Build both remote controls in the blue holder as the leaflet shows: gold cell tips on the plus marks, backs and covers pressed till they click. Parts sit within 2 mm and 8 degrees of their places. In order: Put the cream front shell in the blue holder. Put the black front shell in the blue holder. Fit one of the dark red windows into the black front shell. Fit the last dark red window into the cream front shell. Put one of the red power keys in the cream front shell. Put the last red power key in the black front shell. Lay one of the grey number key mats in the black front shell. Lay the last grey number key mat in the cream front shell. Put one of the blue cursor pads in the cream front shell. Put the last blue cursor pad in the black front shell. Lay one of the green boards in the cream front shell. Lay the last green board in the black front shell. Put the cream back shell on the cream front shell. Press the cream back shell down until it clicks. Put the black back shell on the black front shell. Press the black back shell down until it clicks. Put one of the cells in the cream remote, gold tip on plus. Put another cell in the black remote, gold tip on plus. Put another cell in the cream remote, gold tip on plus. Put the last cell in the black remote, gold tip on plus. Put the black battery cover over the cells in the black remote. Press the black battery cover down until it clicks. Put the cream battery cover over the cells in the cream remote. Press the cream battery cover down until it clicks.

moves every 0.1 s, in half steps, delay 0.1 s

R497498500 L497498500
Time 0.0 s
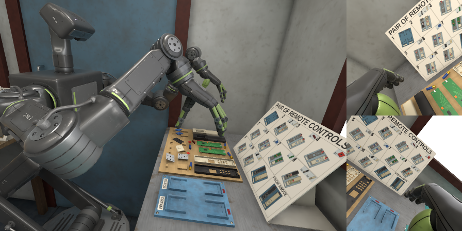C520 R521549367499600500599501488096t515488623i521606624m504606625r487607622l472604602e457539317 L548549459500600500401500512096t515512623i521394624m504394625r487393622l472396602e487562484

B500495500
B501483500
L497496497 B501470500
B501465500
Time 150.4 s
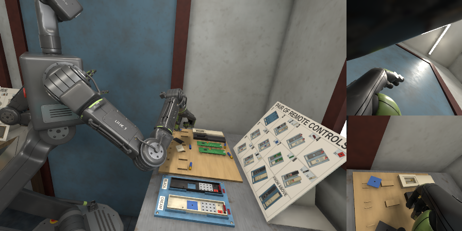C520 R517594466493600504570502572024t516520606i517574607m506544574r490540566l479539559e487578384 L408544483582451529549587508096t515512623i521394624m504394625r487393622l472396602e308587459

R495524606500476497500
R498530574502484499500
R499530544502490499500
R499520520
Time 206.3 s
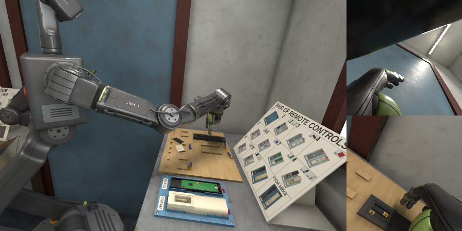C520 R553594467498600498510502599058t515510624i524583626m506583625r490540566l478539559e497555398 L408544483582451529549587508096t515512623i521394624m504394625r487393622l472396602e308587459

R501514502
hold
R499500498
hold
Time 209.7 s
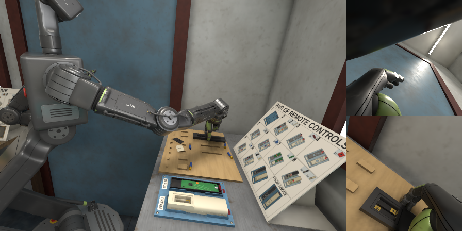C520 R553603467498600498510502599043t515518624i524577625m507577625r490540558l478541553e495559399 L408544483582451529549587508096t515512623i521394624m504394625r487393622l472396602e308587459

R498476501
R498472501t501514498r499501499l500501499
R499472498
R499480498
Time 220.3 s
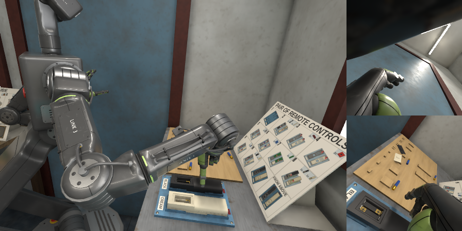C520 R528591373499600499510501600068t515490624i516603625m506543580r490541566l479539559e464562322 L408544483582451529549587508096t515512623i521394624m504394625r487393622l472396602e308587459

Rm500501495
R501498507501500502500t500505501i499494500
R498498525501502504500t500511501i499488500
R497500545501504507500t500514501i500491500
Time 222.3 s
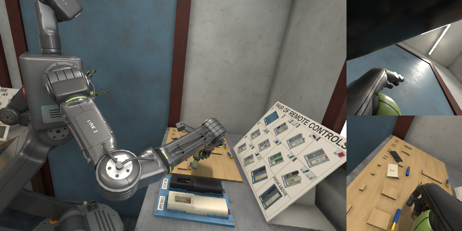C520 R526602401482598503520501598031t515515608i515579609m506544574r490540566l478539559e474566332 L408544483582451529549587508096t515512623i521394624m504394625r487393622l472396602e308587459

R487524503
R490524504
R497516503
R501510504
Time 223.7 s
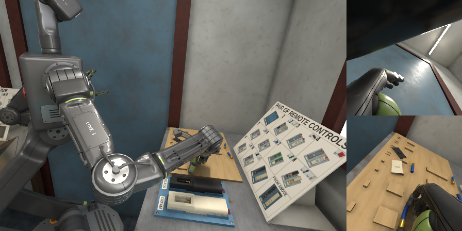C520 R524608402481598504521500598025t517519607i516576608m506544574r490540566l478539559e472568332 L408544483582451529549587508096t515512623i521394624m504394625r487393622l472396602e308587459

Rr500500497
Rt500503500m500500497l501500497
Ri500497500m500500497r500500497
Rt501504499m500500497r500500497l500500498
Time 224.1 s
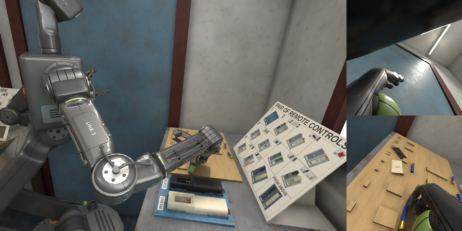C520 R524608402481598504521500598026t516518607i517574607m506544571r491540563l479539557e472568332 L408544483582451529549587508096t515512623i521394624m504394625r487393622l472396602e308587459

Rm500500497l500500498
R500498503
R500494503t500503499m500500498r499501498l500501499
R500490503
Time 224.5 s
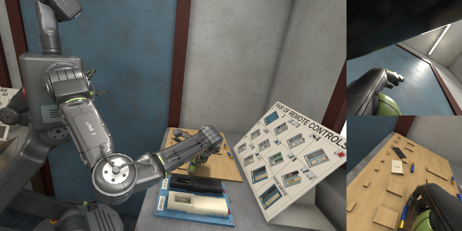C520 R524608402481598504521500598025t517519607i516574608m506544568r491540561l479539555e472568332 L408544483582451529549587508096t515512623i521394624m504394625r487393622l472396602e308587459

R500484503
R500478503
R501474502
R500480500
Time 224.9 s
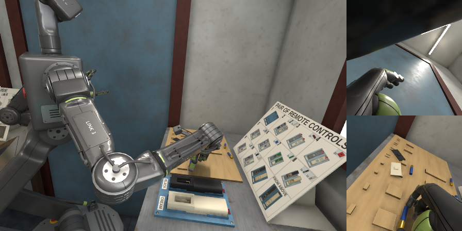C520 R524604402482598504521500598025t516519607i516574608m506544567r490541559l479540554e472566332 L408544483582451529549587508096t515512623i521394624m504394625r487393622l472396602e308587459

hold
hold
R500500503
hold
R499484493500508500500
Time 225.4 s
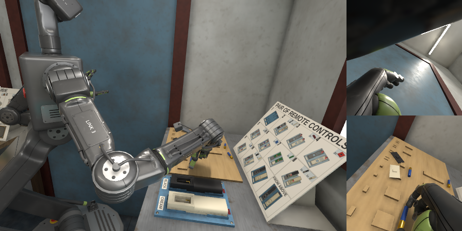C520 R524602401481598503521501598025t516519607i516574608m506544567r490541559l479540554e472566331 L408544483582451529549587508096t515512623i521394624m504394625r487393622l472396602e308587459

R493460474500524500500
R489450457500538500500e456482453
R485462444500548500500e434518462
R483474435500554500500e424536471
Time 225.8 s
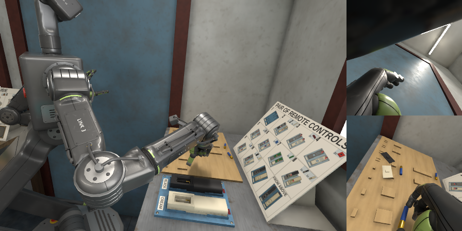C520 R522594393483598508545500589025t516519607i516574608m506544567r490541559l479540554e463565323 L408544483582451529549587508096t515512623i521394624m504394625r487393622l472396602e308587459

R482480425500562500500
R480482411500576500500
R475490396500586500500
R474500392500590500500
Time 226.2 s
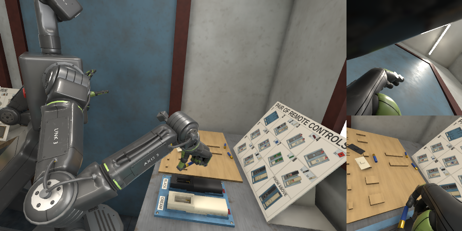C520 R517590374491598517585499552025t516519607i516574608m506544567r490541559l479540554e442574320 L408544483582451529549587508096t515512623i521394624m504394625r487393622l472396602e308587459

R477512398498586501500t500502500i501496499r500501499l500500499
R479524409498578501500
R483534430498560501500
R490540461498536501500
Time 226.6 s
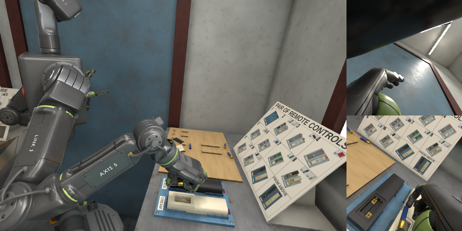C520 R513595354501598519600499498025t516519607i517574608m506544567r490542559l478540553e425582323 L408544483582451529549587508096t515512623i521394624m504394625r487393622l472396602e308587459

R497536487498516501500
R500520500
hold
hold
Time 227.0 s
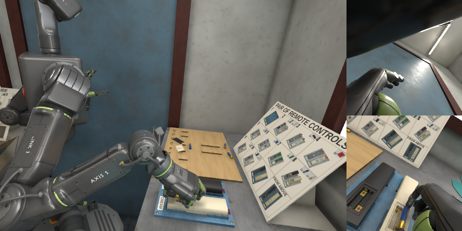C520 R513600352502598518600499491025t516519607i517574608m506544567r490542559l478540553e422584325 L408544483582451529549587508096t515512623i521394624m504394625r487393622l472396602e308587459

hold
R501506502
R501512502
R500510503
R500504503
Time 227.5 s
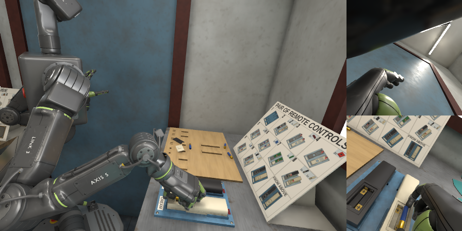C520 R513602352502598518600499491025t516519607i517574608m506544567r490542559l478540553e421585325 L408544483582451529549587508096t515512623i521394624m504394625r487393622l472396602e308587459

hold
hold
Rt500501500i500498499
Rt500500501i500499500
Rt499498501i500502500
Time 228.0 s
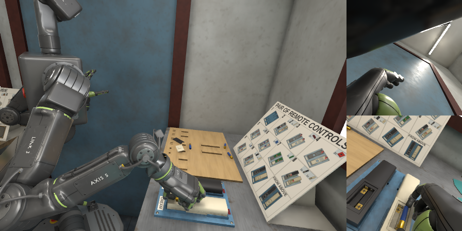C520 R513602352502598518600500491026t517518607i517575608m506544567r490542559l478540553e421585325 L408544483582451529549587508096t515512623i521394624m504394625r487393622l472396602e308587459

Rt499495502i500504500
Rt499496502
hold
Rt500497502
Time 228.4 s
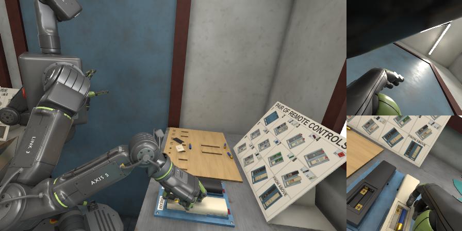C520 R513602352502598518600500491030t516516608i517578608m506544567r490542559l478540553e421585325 L408544483582451529549587508096t515512623i521394624m504394625r487393622l472396602e308587459

Rt500496502
R498500501
R498498501t499495501
R498490504
R498480504499500498500
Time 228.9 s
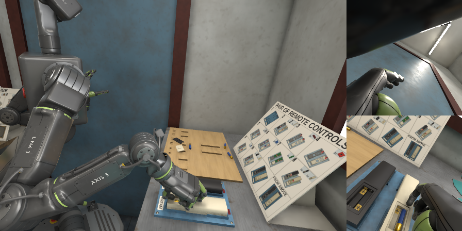C520 R512601352502598518600500491033t516513610i517578608m506544567r490542559l478540553e422584325 L408544483582451529549587508096t515512623i521394624m504394625r487393622l472396602e308587459

R500474503t500500499i499501501m500500502r500500502l500500501
R501478502t500503499m500500504r500498503l501499503
R501486502t500503498m500500506r500498504l501498503
Rt500502499m500500505r500498503l501498503
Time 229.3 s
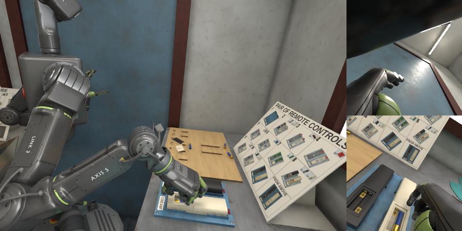C520 R512597351503598518600499491032t515514609i516579609m506544571r490540562l479539556e423583324 L408544483582451529549587508096t515512623i521394624m504394625r487393622l472396602e308587459

Rr500500502l500500502
Rr500500502l500500502
Rm500500501r500500502
R503498519t502511499i502488499r500500502l500500502
R508496546
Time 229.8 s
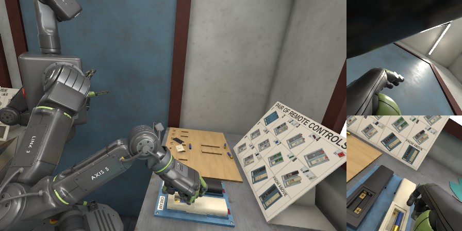C520 R513597352503598518600499491031t515515608i516579609m506544574r490540565l479538558e424583324 L408544483582451529549587508096t515512623i521394624m504394625r487393622l472396602e308587459

R515494577
R518492605t501507499i501494499
R521490620500498503500i500495500
R522490625t500501500i500499500
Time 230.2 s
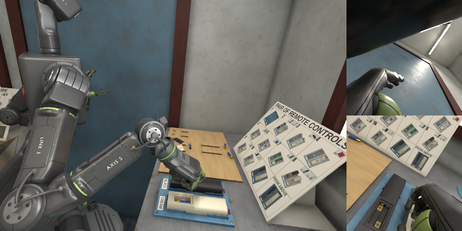C520 R516596370502598517600499491012t518528607i518566608m506544574r490540566l478539560e438584326 L408544483582451529549587508096t515512623i521394624m504394625r487393622l472396602e308587459

R521490623500498500500t499496499i500496499m500500499r500501499l501501499
R519492624t500499500i500499500m500500501r500500501l501500500
R522494625t500500499i500498499m499500500r500500501
R522496625501498502500t500503499i500498499m500500498r500500498l500500498
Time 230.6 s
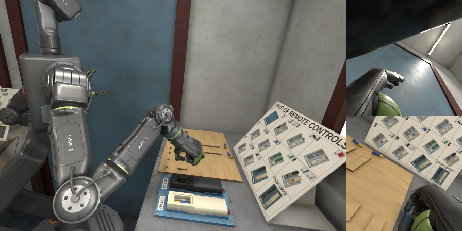C520 R520594396502599517600500492011t517527606i518563608m506543574r490540566l479539559e461582336 L408544483582451529549587508096t515512623i521394624m504394625r487393622l472396602e308587459

R520498626t500501500i500499500m500501500r500501500l500501500
R520504626t500502499i500498499m500500499r500500499l500501499
R518512615500498500500t500501501i500502501m500500502r500500501l500500501
R515526596m500500501
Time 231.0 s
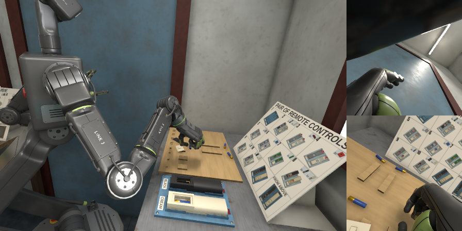C520 R525595423500599517600501493008t517530606i518562607m506544573r490540565l479540559e474585358 L408544483582451529549587508096t515512623i521394624m504394625r487393622l472396602e308587459

R511534567r500500501
R505538536
R501530513
R500516503
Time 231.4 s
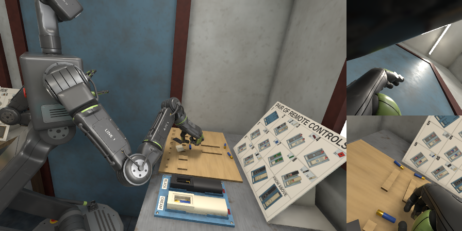C520 R527602435500599517600501494009t517530607i518564608m506544574r490540566l479539559e474588366 L408544483582451529549587508096t515512623i521394624m504394625r487393622l472396602e308587459

hold
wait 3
R500500500
hold
hold
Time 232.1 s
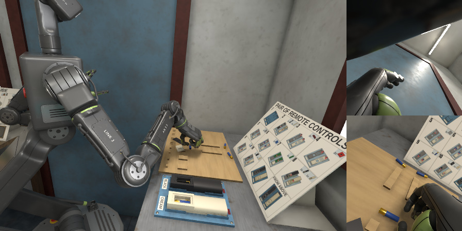C520 R527603435501599517600501494009t517530607i518564608m506544574r490540566l479539559e474589365 L408544483582451529549587508096t515512623i521394624m504394625r487393622l472396602e308587459

R500498500
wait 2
R500502516
R502506530
R502510533501498502500
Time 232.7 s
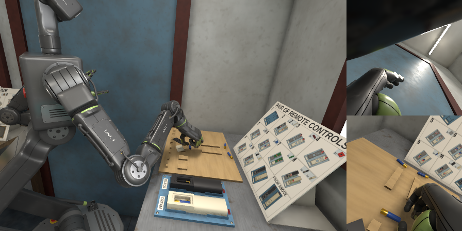C520 R527604438500599517600501494009t517530607i518564608m506544574r490540566l479539559e474589368 L408544483582451529549587508096t515512623i521394624m504394625r487393622l472396602e308587459

R501514526
R501516513500500500500
R501514504
R501512502
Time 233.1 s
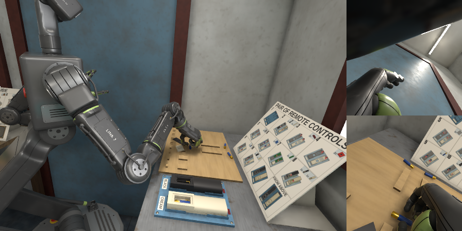C520 R527607441500598518600501494009t517530607i518564608m506544574r490540566l479539559e474590370 L408544483582451529549587508096t515512623i521394624m504394625r487393622l472396602e308587459

hold
R500502500
hold
hold
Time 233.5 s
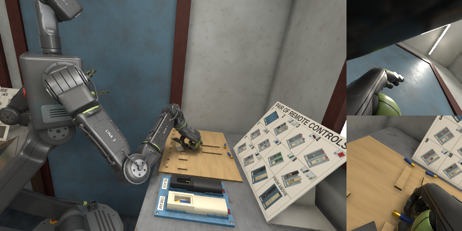C520 R527608441500598518600501494009t517530607i518564608m506544574r490540566l479539559e473590370 L408544483582451529549587508096t515512623i521394624m504394625r487393622l472396602e308587459

hold
hold
Rt500505500i500495500
hold
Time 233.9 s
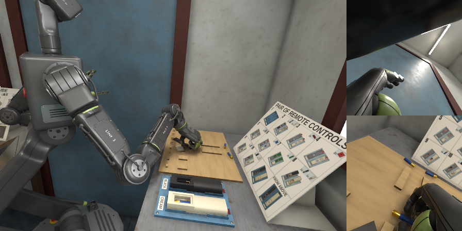C520 R527608441500598518600501494007t517531607i518563608m506544574r490540566l479539559e473590370 L408544483582451529549587508096t515512623i521394624m504394625r487393622l472396602e308587459

Ri500495500
Ri501495500
Rt500501500i501495500
Rt500502500i501495500
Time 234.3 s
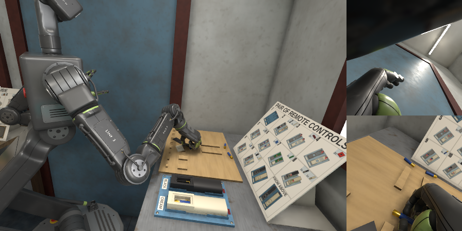C520 R527608441500598518600501494000t517535607i519557608m506544574r490540566l479539559e473590370 L408544483582451529549587508096t515512623i521394624m504394625r487393622l472396602e308587459

Rt500499499i500499499
Rt500501498i500497498m500500498r500500498l500500499
Rm500500497r500500497l501500497
Rt501503498m500500497
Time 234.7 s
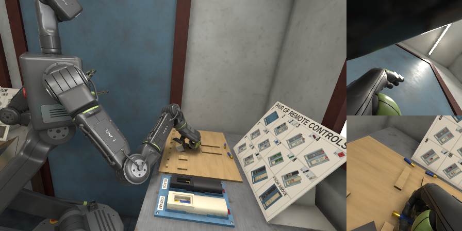C520 R527608441500598518600501494000t517534606i519555608m506544572r490540564l479539558e473590370 L408544483582451529549587508096t515512623i521394624m504394625r487393622l472396602e308587459

Ri501497499m500500497r500500497l501500497
Rm500500497r500500497
R500498503t500503499m500500497l500501498
R500494503m500500497r500501498
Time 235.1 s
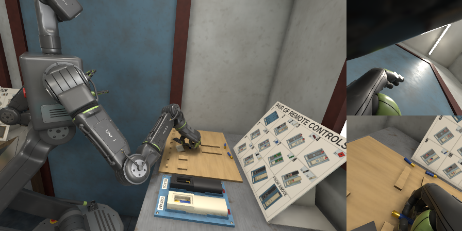C520 R527608441500598518600501494000t518535606i519555608m506544569r490540561l479539555e473590370 L408544483582451529549587508096t515512623i521394624m504394625r487393622l472396602e308587459

R500490500
R500484500
R500480500
R500476500
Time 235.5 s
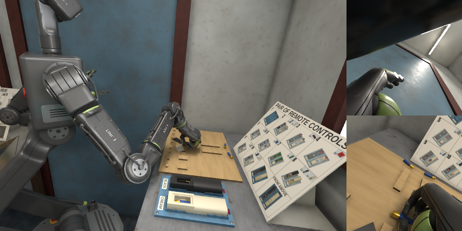C520 R527605441500598518600501494000t518535606i519555608m506544567r490541560l479540554e474589371 L408544483582451529549587508096t515512623i521394624m504394625r487393622l472396602e308587459

R500480503
R500490503
hold
R500500500
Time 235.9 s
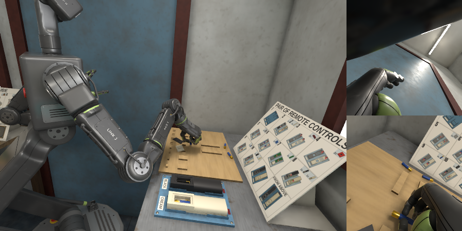C520 R527603441500598518600501494000t518535606i519555608m506544567r490541560l479540554e475589371 L408544483582451529549587508096t515512623i521394624m504394625r487393622l472396602e308587459

hold
R499486490500494500500
R495464473500482500500
R491454441500464500500i500496497r499501499l500501499
R486458408500444500500
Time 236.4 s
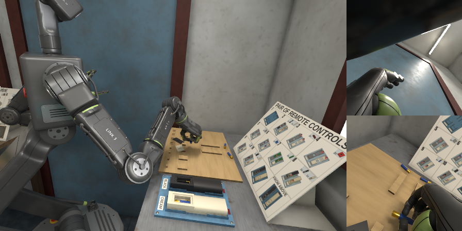C520 R526597435497598517600501509000t518535606i519555608m506544567r490541560l479540554e476586363 L408544483582451529549587508096t515512623i521394624m504394625r487393622l472396602e308587459

R483466387498430501500
R481474381501424502500
R479482380501422502500e444440373
R481490381501422502500e442458410
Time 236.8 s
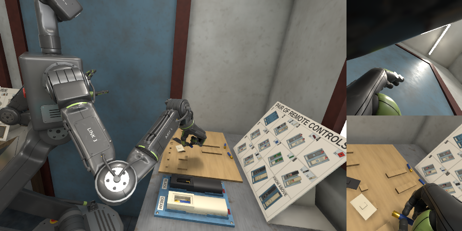C520 R522591409488598514581502559000t518535606i519555608m506544567r490542559l478541553e467574332 L408544483582451528549587508096t515512623i521394624m504394625r487393622l472396602e308587459

R481498381501422502500e450476443
R482504380500422500500e465484467
R483514387498426501500
R483526403500434503500
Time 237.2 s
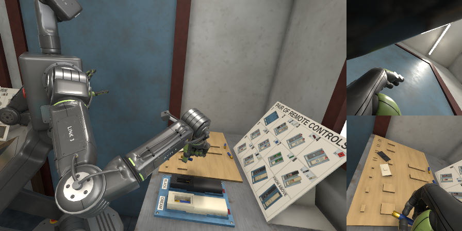C520 R517592383483598506536500593000t518535606i519555608m506544567r490542559l478541553e459570323 L408544483582451529549587508096t515512623i521394624m504394625r487393622l472396602e308587459

R488534428500452503500
R494540460498474501500
R498532486498490501500
R499516498
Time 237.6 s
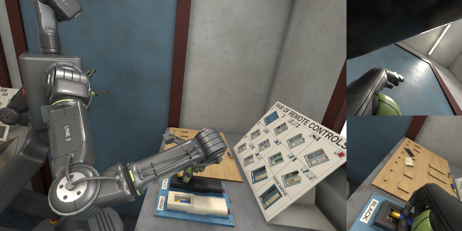C520 R515600373481598503513500599000t518535606i519555608m506544567r490542559l478541553e457570323 L408544483582451529549587508096t515512623i521394624m504394625r487393622l472396602e308587459

hold
hold
hold
R500500503489500502500
R501502504480498502500
